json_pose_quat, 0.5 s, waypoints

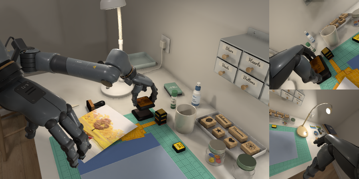R 563 101 1079, 0 0 -100, 100 0 0, 96, tips 17 -13 122, 29 106 124, 6 107 125, -18 107 121. L 586 614 836, 1 -1 -100, -70 -71 0, 61, tips 16 -8 124, 27 -85 125, 6 -85 125, -13 -42 57. Camera 816 -172 1416, -27 80 -54, 94 33 1
{"right": {"position": [0.563, 0.101, 1.079], "rotation": [0.000, -0.707, -0.707, 0.000], "gripper": 0.096, "thumb": [0.017, -0.013, 0.122], "index": [0.029, 0.106, 0.124], "middle": [0.006, 0.107, 0.125], "ring": [-0.018, 0.107, 0.121]}, "left": {"position": [0.586, 0.614, 0.836], "rotation": [0.002, 0.925, -0.379, 0.006], "gripper": 0.061, "thumb": [0.016, -0.008, 0.124], "index": [0.027, -0.085, 0.125], "middle": [0.006, -0.085, 0.125], "ring": [-0.013, -0.042, 0.057]}}

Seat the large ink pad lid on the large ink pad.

{"right": {"position": [0.564, 0.101, 1.079]}, "left": {"position": [0.578, 0.629, 0.792], "rotation": [0.003, 0.925, -0.379, 0.005], "gripper": 0.046, "thumb": [0.019, -0.035, 0.120], "index": [0.026, -0.071, 0.124], "middle": [0.006, -0.071, 0.123], "ring": [-0.013, -0.041, 0.058]}}
